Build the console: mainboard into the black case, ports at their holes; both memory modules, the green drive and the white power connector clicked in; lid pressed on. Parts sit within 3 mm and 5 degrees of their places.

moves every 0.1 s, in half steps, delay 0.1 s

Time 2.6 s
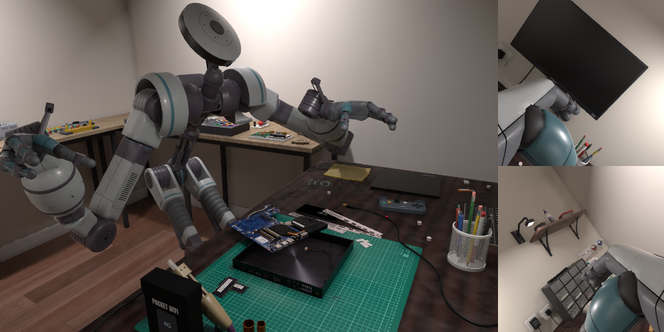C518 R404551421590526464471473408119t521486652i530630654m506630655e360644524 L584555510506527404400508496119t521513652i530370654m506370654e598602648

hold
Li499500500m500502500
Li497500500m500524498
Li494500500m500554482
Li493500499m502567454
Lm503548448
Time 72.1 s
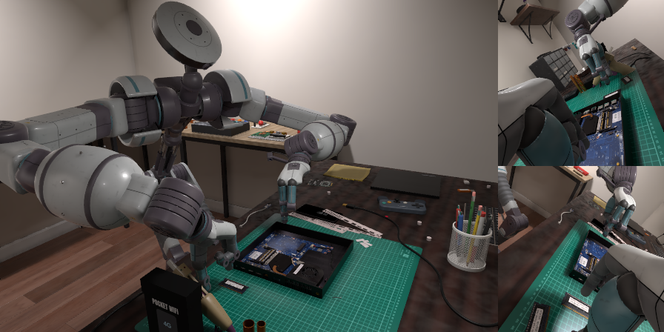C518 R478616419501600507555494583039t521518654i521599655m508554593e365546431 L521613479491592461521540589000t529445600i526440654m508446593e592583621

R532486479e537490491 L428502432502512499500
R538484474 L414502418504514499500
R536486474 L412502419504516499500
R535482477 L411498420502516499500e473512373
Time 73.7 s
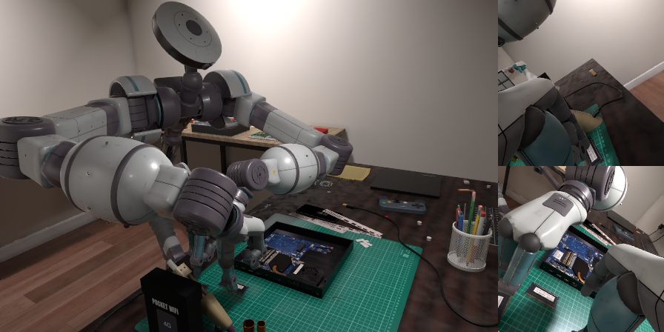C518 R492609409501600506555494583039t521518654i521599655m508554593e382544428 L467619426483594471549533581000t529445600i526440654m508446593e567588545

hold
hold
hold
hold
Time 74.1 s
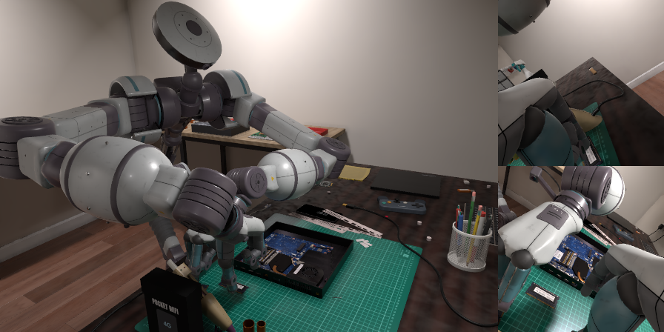C518 R492609409501600506555494583039t521518654i521599655m508554593e382544428 L466621423483594471548534581000t529445600i526440654m508446593e565590544

L502504499
L502508499
L503512500500502500500
L503512500
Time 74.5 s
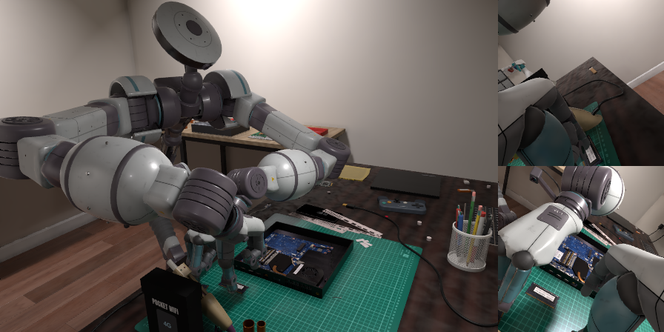C518 R492609409501600506555494583039t521518654i521599655m508554593e382544428 L466622423483594471548534581000t529445600i526440654m508446593e565590544

L503512498
L502512499
L502512499498502501500
L502514499
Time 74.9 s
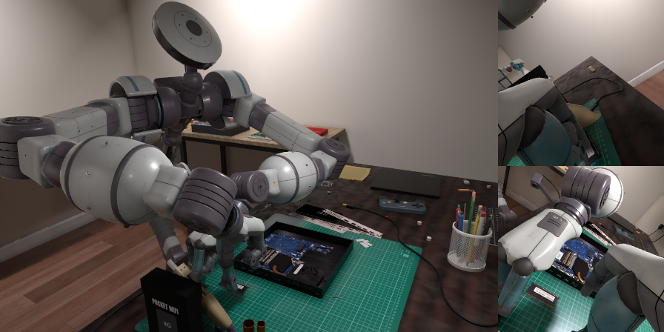C518 R492609409501600506555494583039t521518654i521599655m508554593e382544428 L467625423482594471549534580000t529445600i526440654m508446593e565591544

L502514499500502500500
L500500500500500500500
hold
hold
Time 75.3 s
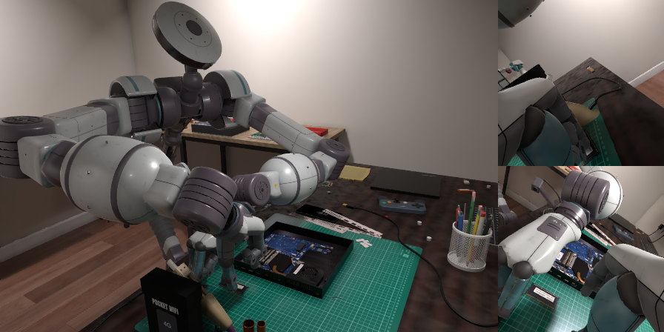C518 R492609409501600506555494583039t521518654i521599655m508554593e382544428 L467625423482594470550535579000t529445600i526439654m508446593e566592545

hold
hold
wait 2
L503502508
L507502515
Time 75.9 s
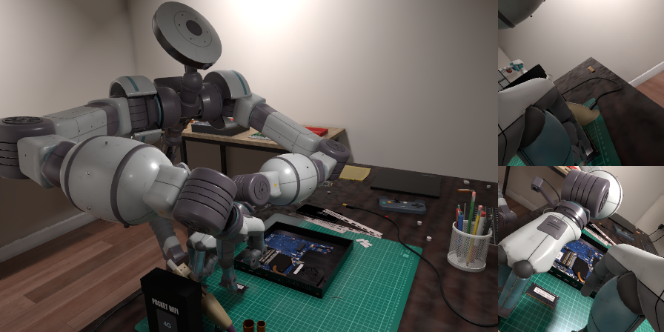C518 R492609409501600506555494583039t521518654i521599655m508554593e382544428 L467625423482594470550535580000t529445600i526440654m508446593e565592545

L511504520
L513504520
L515504519502500499500i500503499
L512504518i501504499
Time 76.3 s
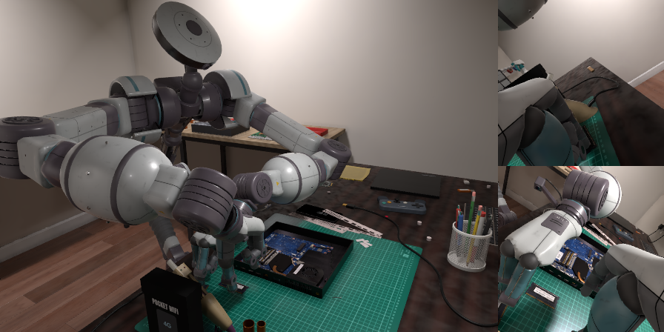C518 R492609409501600506555494583039t521518654i521599655m508554593e382544428 L469626426481594470549535579000t529445600i525438654m508446593e567592548

L512504518
L513504520
L513504520i501505498
L512502518i500502499
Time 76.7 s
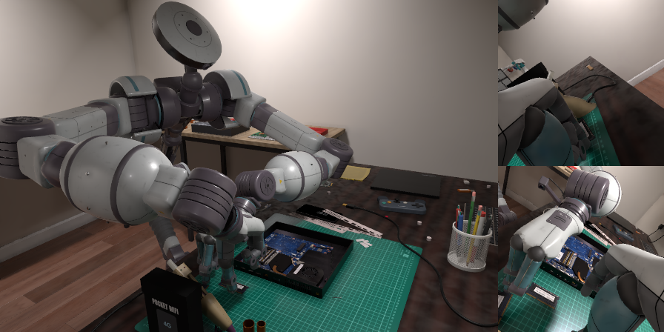C518 R492609409501600506555494583039t521518654i521599655m508554593e382544428 L471626430482594471550535580000t529445600i526441653m508446593e570593552

L512500518
L512502518i499498501
L507502512i499498501
hold
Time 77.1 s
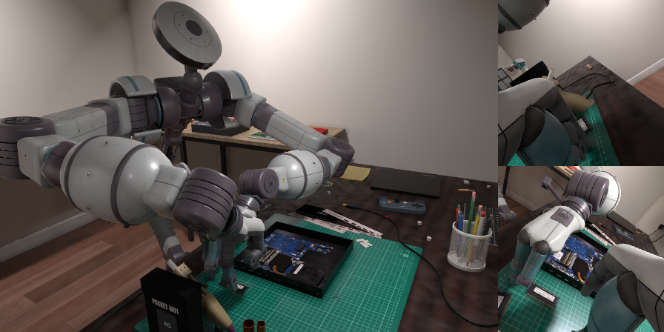C518 R492609409501600506555494583039t521518654i521599655m508554593e382544428 L473626434482594471550535580000t529445600i526440654m508446593e572593555

Li500501500
hold
hold
R502500503t500502500i500497500 L500476500i500502500
R504500505t500506500i500493500 L501452502
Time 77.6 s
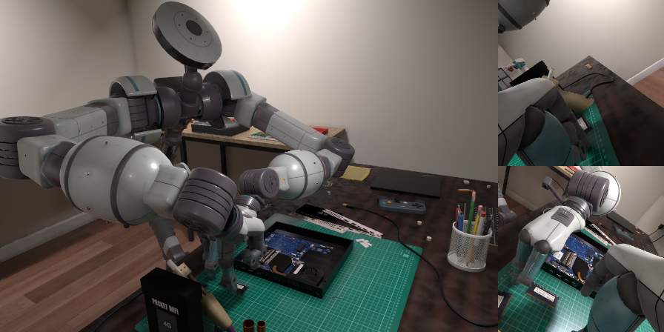C518 R492609409501600506555494583039t521518654i521599655m508554593e382544428 L473626434482594471550534580000t529445600i526440654m508446593e572593556

R503500508t500509500i501490500 L505436506i500501500
R500500510t500511500i501489500 L511444520
R497500512500508500500t500511500i501489500 L528454544e534466537
R494500515500516500500t500504500i500494500 L547464565e547470565
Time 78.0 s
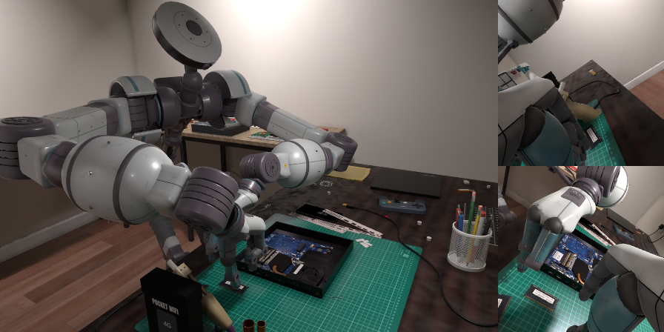C518 R493609411501600506555494583023t521528654i522587655m508554593e382544428 L475615436482594471550534580000t529446600i526441653m508446593e575588556

R488500520499528498500t500504499i500496500 L565476576498494501500e550484588
R484500525500534497500i500497499m500500499 L573490575497486502500e544502600
R479500525500540497500t500507498i501493498m500500497 L579498573497482502500
R477500526500540497500t500502500i500499500m500500499 L580498572498482501500
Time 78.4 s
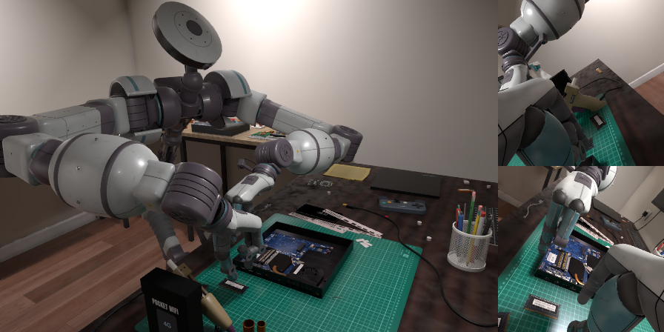C518 R491609415503600506571494571014t522533653i523581655m509554593e373543430 L488611451483593468544536582000t529445600i526441653m508446593e584585572

R476502527499540498500t500502500i500497500 L583502569498480501500
R476502527499540498500t501506499i501494499m500500497e426486523 L583502569498480501500
R476502524500540497500t500499500i500502500m500500501 L582502570498480501500
R473502524500540497500 L580500569496482501500
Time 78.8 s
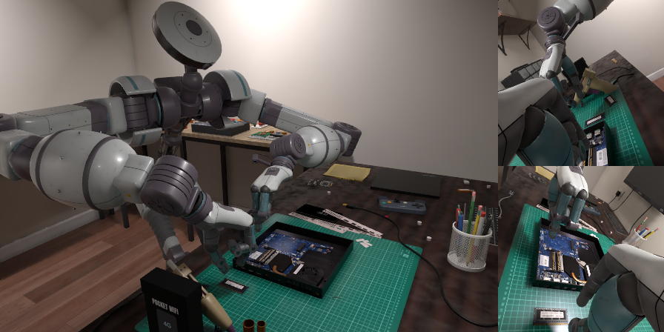C518 R486610420505600503588494548006t522538652i524575654m509554590e359542433 L505610465487592464533538586000t529445600i526441653m508446593e590586594

R471506521500538497500t499496501 L580502569496482501500e513484615
R468508521499538498500 L577502564498482501500e509478608
R464514516500540500500 L549500543500488500500e505482567
R461514516503540500500 L518500516
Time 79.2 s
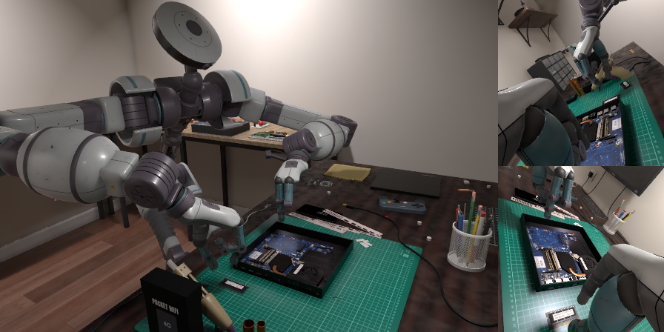C518 R480611424506600502597494523013t521535653i523581654m509554593e346540438 L520611478490591461521541589000t529445600i526441653m508446593e592583618

R459516512503540500500
R458516511503538500500
R459516512501538502500e451502529
R460516514501540502500e456500528
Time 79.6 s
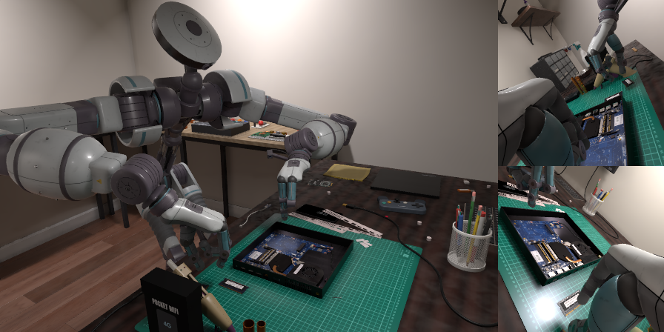C518 R472614427506600502600494495013t521534653i523581654m509554593e334541444 L521610479491591460521541589000t529445600i526441653m508446593e592582621

R460514514501540502500
R463514514503538500500
R475510507501524502500
R491504502500510500500
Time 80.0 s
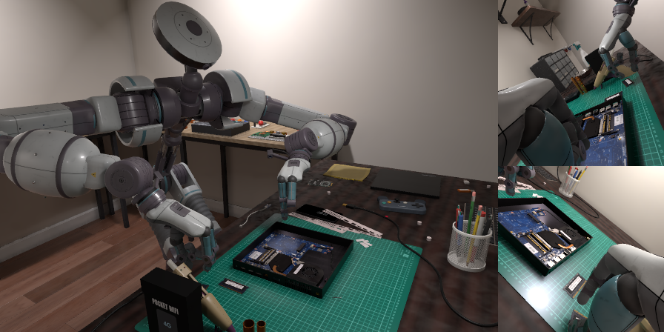C518 R464617430506600501595495469013t521534653i523581654m509554593e326542450 L521610479491591460521541589000t529445600i526441653m508446593e592582621

hold
hold
hold
R513510494499508506500 L500500500
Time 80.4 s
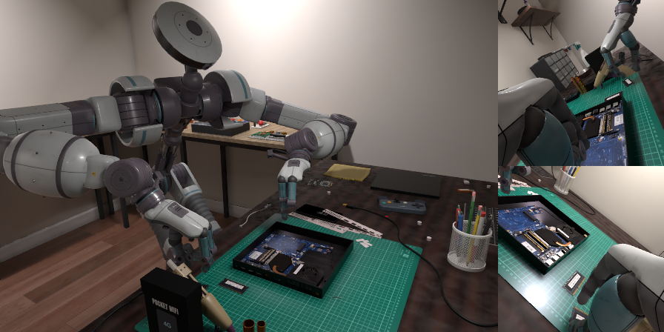C518 R464617429506600501594495467013t521534653i523581654m509554593e324543451 L521610479491591460521541589000t529445600i526441653m508446593e592582621

R527522489499516511500
R528530490499516511500
R518530493
R504518499
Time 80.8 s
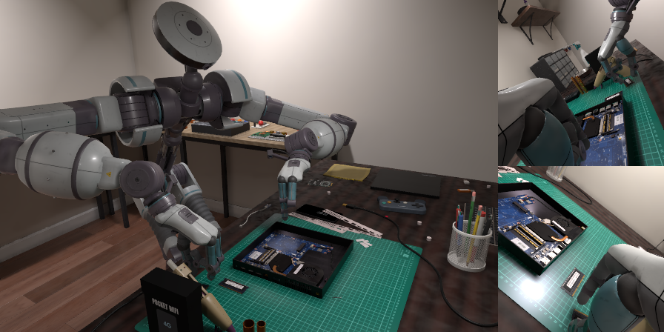C518 R468621428500600500591500459013t521534653i523581654m509554593e331542446 L521611479491591461521540589000t529445600i526441653m508446593e592582621

hold
R498500501500500500500
hold
hold
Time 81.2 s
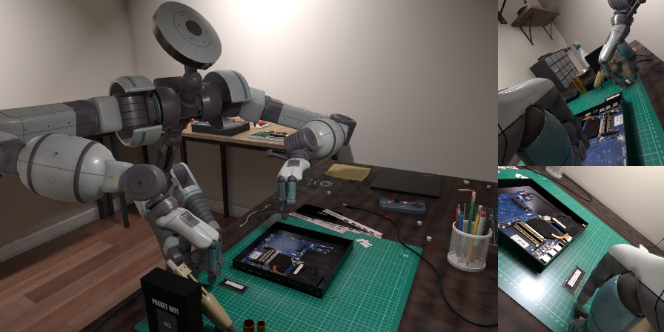C518 R468623428500600500591500459013t521534653i523581654m509554593e332542445 L521610479491591460521541589000t529445600i526441653m508446593e592582621

R500502500
R499506498
R499510498500502500500
R500510500
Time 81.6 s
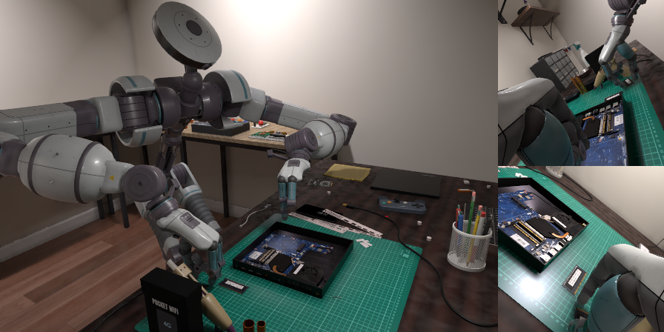C518 R468624427500600500591500459013t521534653i523581654m509554593e333542445 L521610479491591460521541589000t529445600i526441653m508446593e592582621

R500510500
R500510500
R500510500
R500500500
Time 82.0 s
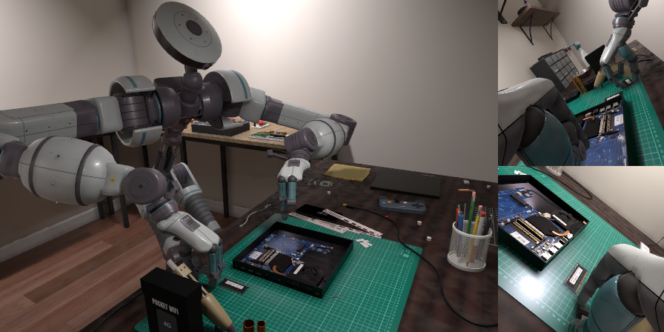C518 R468625427500600500591500458013t521535653i523581654m509554593e333543445 L521610479491591460521541589000t529445600i526441653m508446593e592582621

hold
Ri499500501
hold
hold
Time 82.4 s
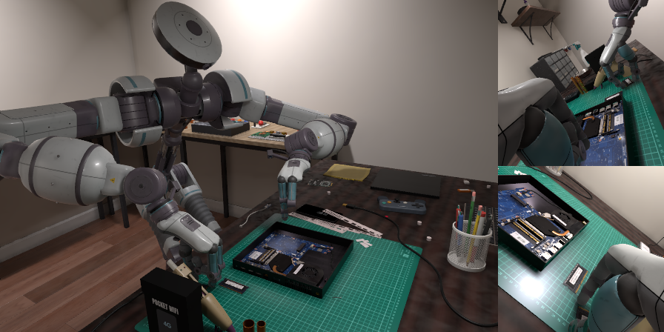C518 R468625427500600500591500458013t521534653i523581655m509554593e333543445 L521611479491591461521541589000t529445600i526441653m508446593e592582621

Ri500501500
Rt500503500i500495500
Rt500505500i501493500
hold
Rt500504500i501492499
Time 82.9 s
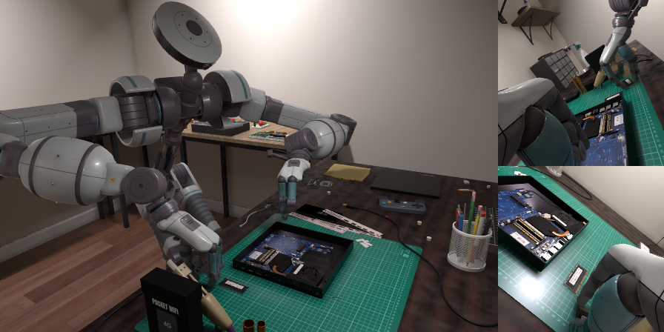C518 R468625427500600500591500458009t521537653i523578656m509554593e333543445 L521610479491591460521541589000t529445600i526441653m508446593e592582621

Rt500504500i501493499
Rt500504500i501494500
Rt500504500i501495500
Rt500504500i501495500
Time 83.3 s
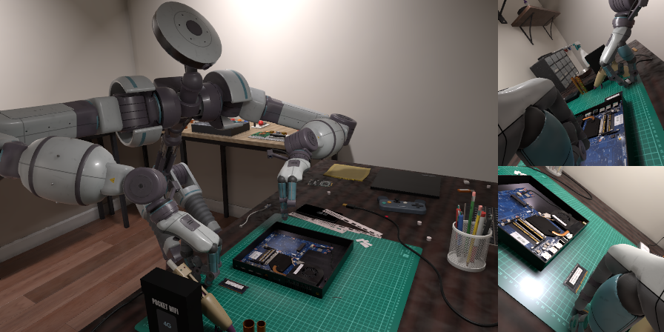C518 R468625427500600500591500458000t521542653i524570655m509554593e333543445 L521610479491591460521541589000t529445600i526441653m508446593e592582621

Rt500504500i500495500
Rt500503499i500496498
Rt501507498i501492497m500500497
R500500500t501511496i502489495m500499496
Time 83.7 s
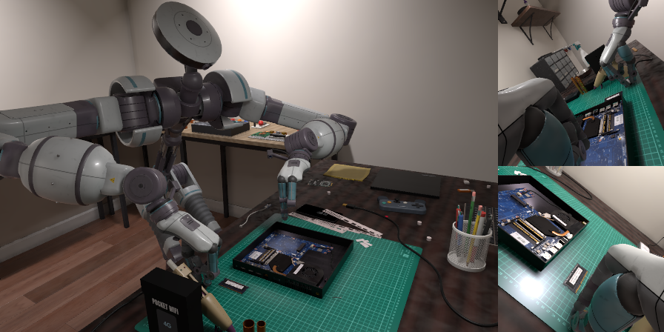C518 R468625427500600500591500458000t521544654i525566656m509554593e333543445 L521610479491591460521541589000t529445600i526441653m508446593e592582621

Rt501514496i501491496
R500500500i501492497m500500496
Rm500500496
R500502500t502514496m500500496
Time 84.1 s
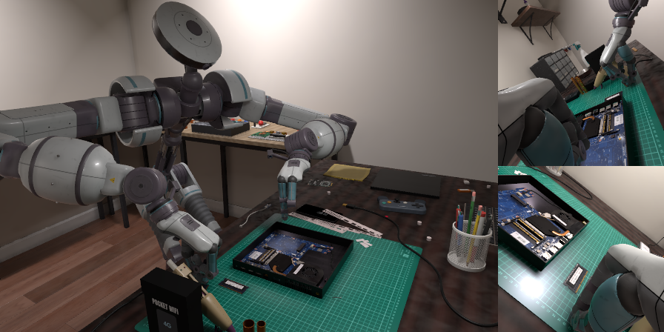C518 R468625427500600500591500458000t521546653i526560653m509554588e333543445 L521610479491591460521541589000t529445600i526441653m508446593e592582621

Rm500500496
Ri501493498m500500496
Rt502513497m500500496
Rt501508499i501497499m500500496
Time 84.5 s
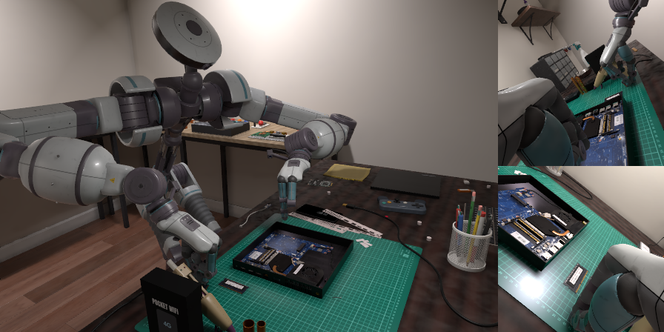C518 R468625428500600500591500458000t521546653i526560654m509554583e333543445 L521610479491591460521541589000t529445600i526441653m508446593e592582621

Rt501509498i501493498m500501498
Rt501507498i501494498m500501501
Rt501506498i500496499m500501503
Rt501504499i500499500m500500506
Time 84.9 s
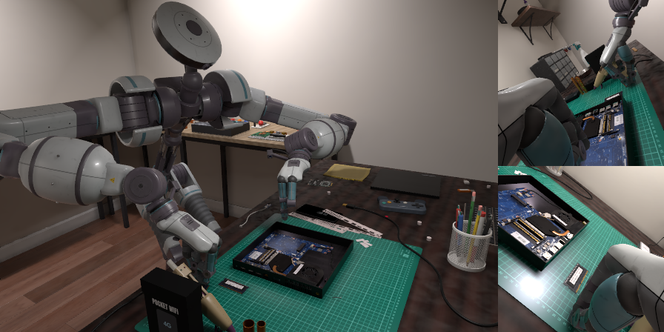C518 R468625428500600500591500458000t521547654i525562654m509554580e333543445 L521610479491591460521541589000t529445600i526441653m508446593e592582621

Rt501506499m500500506
Rt501510497i501493497m500500503
Rt501508498i501495498m500500499
R500498500t501504499i500499500m500499500
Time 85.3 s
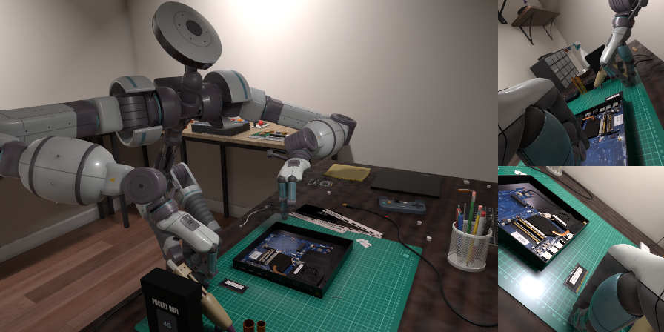C518 R468625428500600500591500458000t521548654i525563655m509555586e333543445 L521610479491591460521541589000t529445600i526441653m508446593e592582621

R500488497t501505499m500500502
R498472494500496500500t501505499m500500504
R494454487500490500500t501506498i500498499m500500504
R492444481500484500500t501506498i500496499m500500502
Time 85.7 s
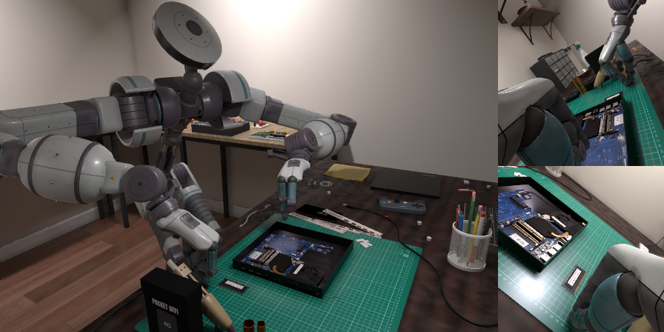C518 R468623427500600500591500459000t520548654i525564655m509554588e332543446 L521611479491591461521541589000t529445600i526441653m508446593e592582621

R495460484500488500500t501503499i500499500
R498482491t501505499i500499500
Rt502506499i501496499m500500497
Rt501504499i500498499
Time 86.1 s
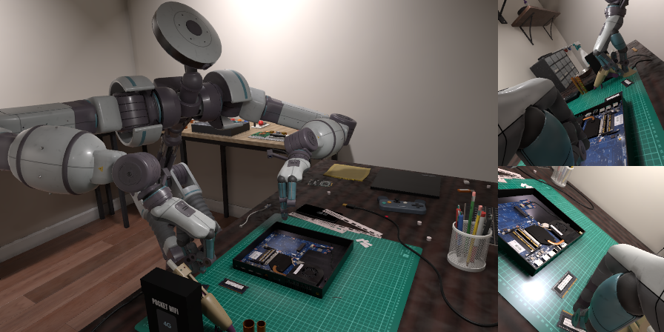C518 R467615424500600500594500466000t520548653i525564655m509554590e330541447 L521610479491591460521541589000t529445600i526441653m508446593e592582621

Rm500500498
Rt501501499i500501500m500500501
Rt501502499m500500503
Rm500500504
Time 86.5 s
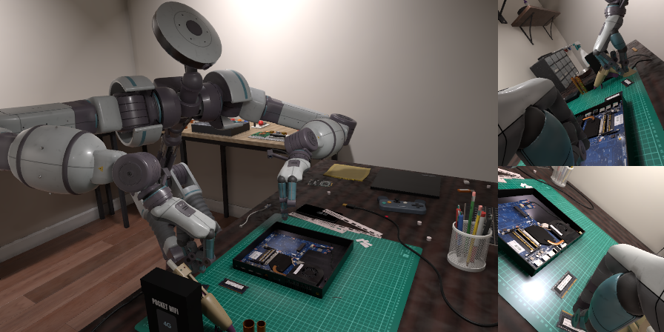C518 R467615424500600500594500466000t520547654i525562654m509554587e330541447 L521610479491591460521541589000t529445600i526441653m508446593e592582621

Rt501500500i499507502
Rt500487502i498519504
Rt499467503i496544503m500500501
Rt500449500i497556498m500500502
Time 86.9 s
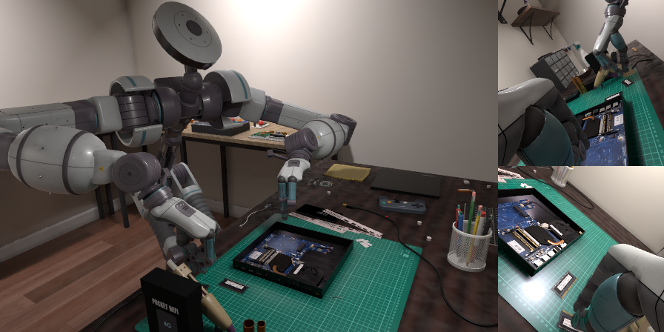C518 R467615424500600500594500466000t521544654i525570656m509554591e330541447 L521610479491591460521541589000t529445600i526441653m508446593e592582621

Rt502458498
Rt502473496
Rt501486496i500512496
hold
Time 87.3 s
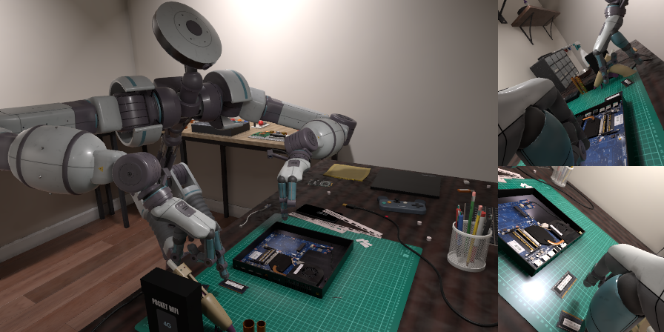C518 R467615424500600500594500466074t522494654i522622655m509554593e330541447 L521610479491591460521541589000t529445600i526441653m508446593e592582621

Ri500506498
hold
Rt500499500
hold
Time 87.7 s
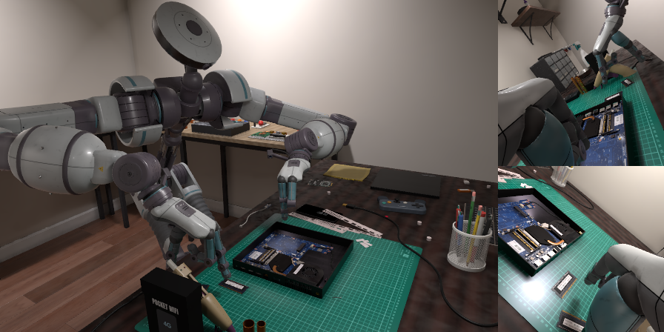C518 R467615424500600500594500466083t522487652i522626654m509554593e330541447 L521610479491591460521541589000t529445600i526441653m508446593e592582621

hold
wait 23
R499504498500498500500t500508502i500497501
R499506498t500512502i500493501
R500508497t500514501i500490501
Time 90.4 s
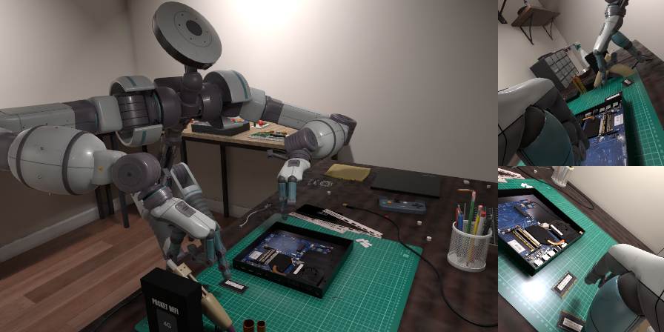C518 R467615424500600500594500466080t522490653i522625654m509554593e330541447 L521610479491591460521541589000t529445600i526441653m508446593e592582621

R500508497t500512500i500490500
R500508497500498500500t500510500i500491500
R499508498t500510500i500490500
R499508498500498500500t500509498i500490497
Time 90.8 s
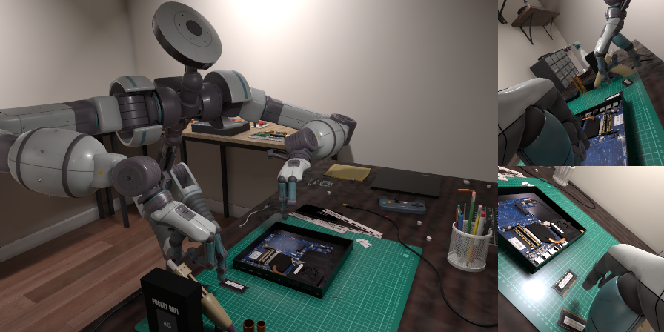C518 R467617424500600500595500467057t522505653i522612655m509554593e331542447 L521610479491591460521541589000t529445600i526441653m508446593e592582621

R499508498t500510492i500490493
R500508497500498500500t501510486i501491488
R500508497t502510482i502491484
R500508497500498500500i503491487
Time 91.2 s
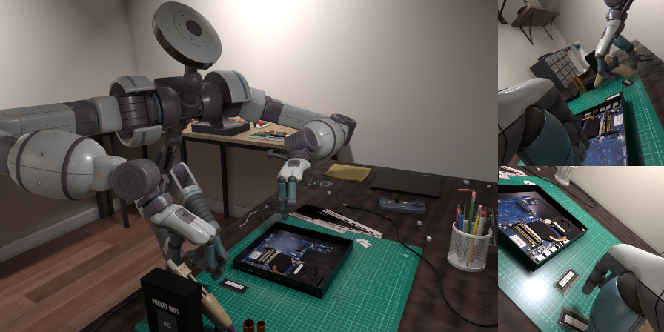C518 R467618423500600500595500468036t523519643i523597645m509554593e331542447 L521610479491591460521541589000t529445600i526441653m508446593e592582621

R499508498t501507493i502492493
R499508498502498499500t500506498i501497498
R499508498t500503500i500497500
R500508497500498500500
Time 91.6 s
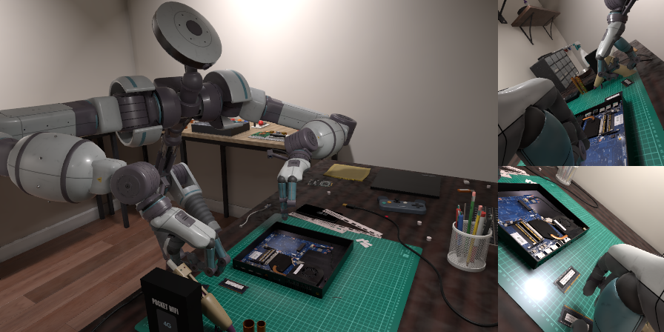C518 R467620423500600501595500469024t524528633i525589635m509554593e331542446 L521610479491591460521541589000t529445600i526441653m508446593e592582621

R500508497
R500508497
R499508498500498500500t500503499i500497499m500500499
R499506498t500502500i500500499m500501500
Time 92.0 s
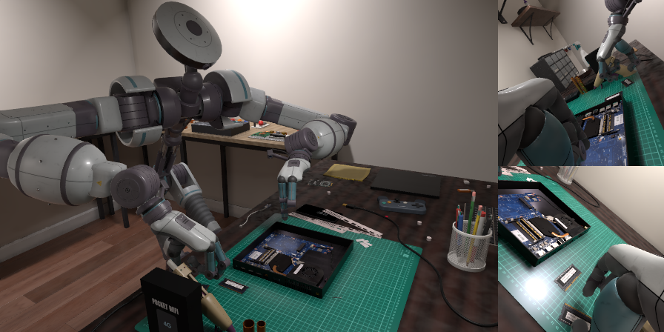C518 R467622422500600500595500470023t524528634i525587635m509554593e331543446 L521610479491591460521541589000t529445600i526441653m508446593e592582621

R499506496t500501499i500498499m500500499e502494499
R499508496499498498500t500499500i500501500m500500501
R500508497t500499500i500501501
R499510498500498500500t500500501
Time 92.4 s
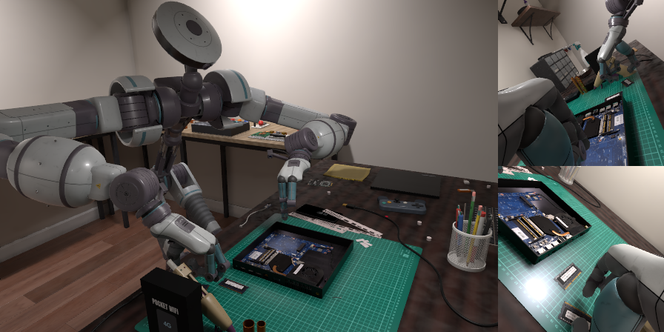C518 R466623422500600500596500472021t524529633i525586634m509554593e332542446 L521610479491591460521541589000t529445600i526441653m508446593e592582621

R500508497
R500508497500498500500t500501500
R500506500
R500504500
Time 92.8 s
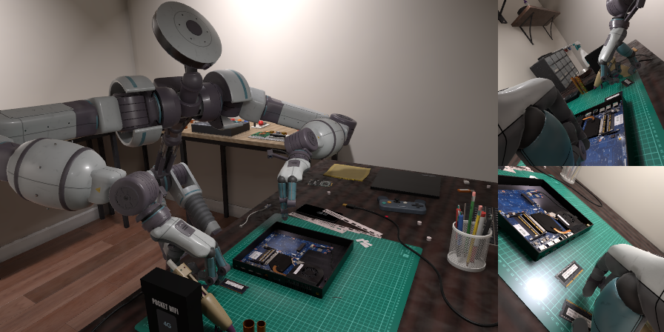C518 R466625421500600500596500473021t524529634i525587635m509554593e332543446 L521610479491591461521541589000t529445600i526441653m508446593e592582621

hold
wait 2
R500502500
R500506500
R500510500
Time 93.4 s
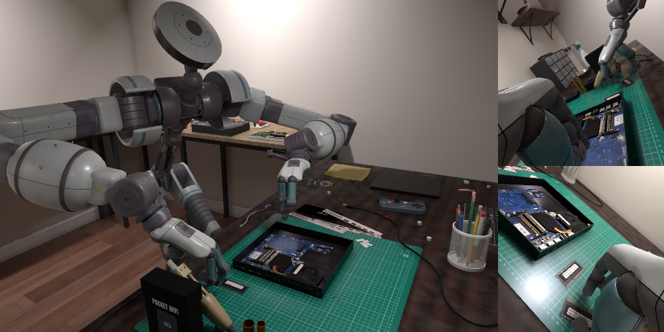C518 R466625421500600500596500473021t524530633i525587635m509554593e332543446 L521610479491591460521541589000t529445600i526441653m508446593e592582621

R500512500
R499512498
R499512498
R500512500
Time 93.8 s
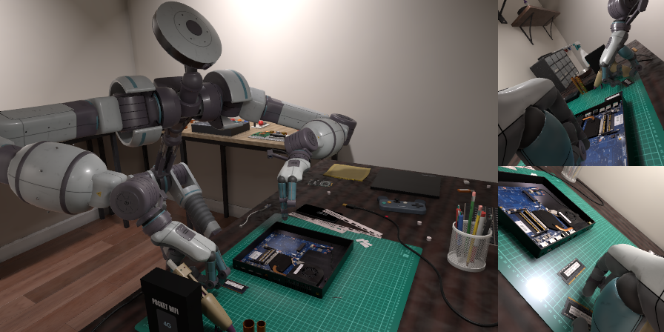C518 R466627421500600500596500473021t524530633i525587635m509554593e332543446 L521610479491591460521541589000t529445600i526441653m508446593e592582621

R500512500
R500512500
R500510500
R500510500
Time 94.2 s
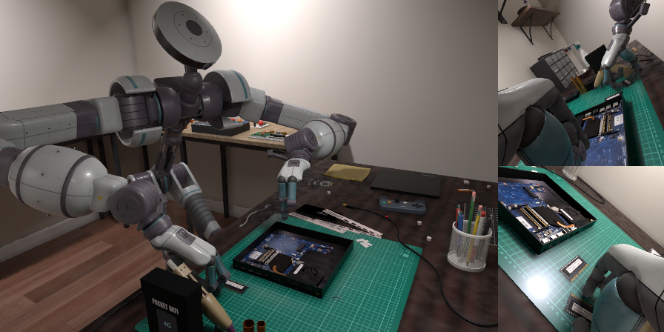C518 R466630421500600500596500473021t524530633i525587635m509554593e333544445 L521610479491591460521541589000t529445600i526441653m508446593e592582621

R500512500
R500500500
hold
hold
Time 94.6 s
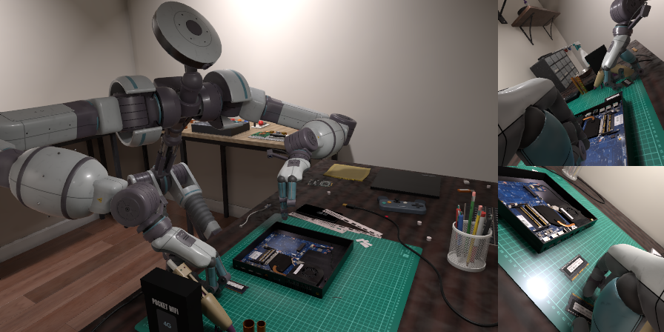C518 R466630421501600500596499473021t524530633i525586635m509554593e333544445 L521610479491591460521541589000t529445600i526441653m508446593e592582621

hold
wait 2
Rt500502500i500498500
Rt500505500i500495500
hold
